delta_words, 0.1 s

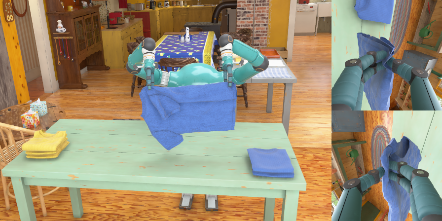R -102 504 1659, 0 83 -56, 3 56 83, 2, tips 0 -10 144, 12 9 145, -12 8 145. L 297 506 1661, 1 84 -55, -1 -55 -84, 0, tips 0 6 143, 12 -8 144, -12 -7 144. Base. Camera 1661, -2 35 94, 100 4 0

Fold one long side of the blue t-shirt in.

R left 13 up 12 near 8 tipnear 3 cw 3 tipleft 1 close 2t500518491i500486494m500486494 L left 14 up 12 near 28 tipnear 3 cw 3t500484491i500513494m500512494 B500500500
